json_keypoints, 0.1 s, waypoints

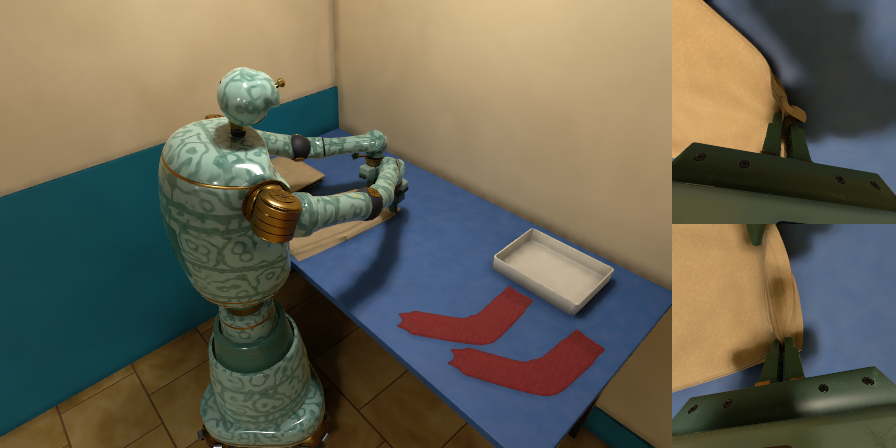R 613 73 826, 23 22 -95, 95 17 27, 5. L 600 206 819, -12 -6 -99, 96 24 -13, 8. Base. Camera -166 -1036 1778, 35 72 -61, 89 -46 -4
{"right": {"points": [585.4, 45.9, 939.6, 600.7, 70.4, 822.5, 624.6, 74.6, 829.2]}, "left": {"points": [614.3, 213.8, 938.2, 613.5, 209.6, 817.4, 586.3, 202.7, 821.2]}, "base": [0.0, 0.0, 0.000]}

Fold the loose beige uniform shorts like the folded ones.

{"right": {"points": [578.2, 44.5, 960.4, 596.6, 69.0, 844.0, 615.6, 72.0, 849.3]}, "left": {"points": [599.5, 210.5, 961.7, 606.0, 206.8, 841.2, 581.8, 200.8, 842.7]}, "base": [0.0, 0.1, 0.000]}
